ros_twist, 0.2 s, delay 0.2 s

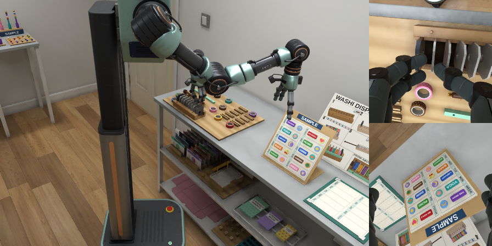R 594 -113 306, 0 0 -100, 0 100 0, 126, tips 0 -75 146, 12 74 147, -12 74 147. L 289 290 107, 5 -9 -99, -58 80 -10, 9, tips 0 13 145, 12 -12 147, -12 -13 146. Base. Camera 115 -1217 943, 6 84 -55, 100 -5 4

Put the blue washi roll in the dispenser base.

right_twist: {linear: {x: 0.000, y: 0.000, z: 0.000}, angular: {x: 0.00, y: 0.00, z: 0.00}}
right_gripper: {position: 0.126}
right_thumb: {thumb_x: 0.000, thumb_y: 0.000, thumb_z: 0.000}
right_index: {index_x: 0.000, index_y: 0.000, index_z: 0.000}
right_middle: {middle_x: 0.000, middle_y: 0.000, middle_z: 0.000}
left_twist: {linear: {x: 0.000, y: 0.000, z: 0.000}, angular: {x: 0.00, y: 0.00, z: 0.00}}
left_gripper: {position: 0.008}
left_thumb: {thumb_x: 0.000, thumb_y: 0.000, thumb_z: 0.000}
left_index: {index_x: 0.000, index_y: 0.000, index_z: 0.000}
left_middle: {middle_x: 0.000, middle_y: 0.000, middle_z: 0.000}
cmd_vel: {linear: {x: 0.000, y: 0.000}, angular: {z: 0.00}}
